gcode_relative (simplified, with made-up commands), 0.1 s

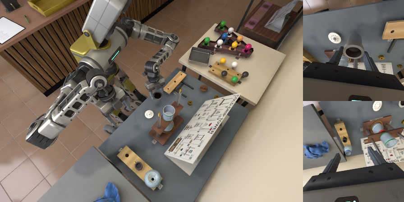R 328 -287 1084, 33 -9 -94, 24 97 0, 84. L 361 9 836, 28 -19 -94, 56 83 0, 60. Base. Camera 586 -487 1729, -23 43 -87, 90 44 -2

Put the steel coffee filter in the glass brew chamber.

T2 G91 G1 X6.6 Y-7.0 Z21.5 A0.0 B0.0 C0.5 S49.8
